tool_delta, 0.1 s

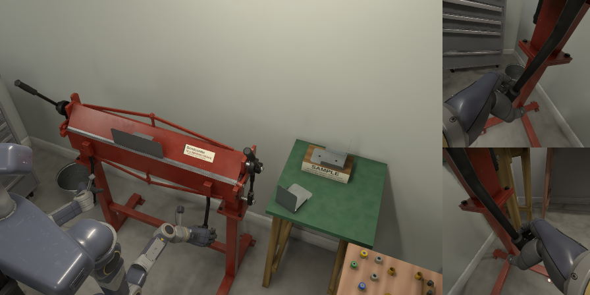R -61 1414 965, 21 70 69, 95 3 -32, 37, tips 14 20 124, 21 72 125, 4 72 125, -13 74 121, -27 77 109. L -584 1412 1193, 36 69 63, 88 -3 -47, 38, tips 15 -19 125, 21 -73 125, 4 -73 125, -12 -74 121, -27 -77 109. Base. Camera 1945, 0 69 72, 100 0 0

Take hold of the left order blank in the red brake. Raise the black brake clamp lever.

R501500481500500500502t500500500i500501500m500501500r500502500l500500500 L500500481500500500501t500500500i500499500m500499500r499500500l499501500 B500500500
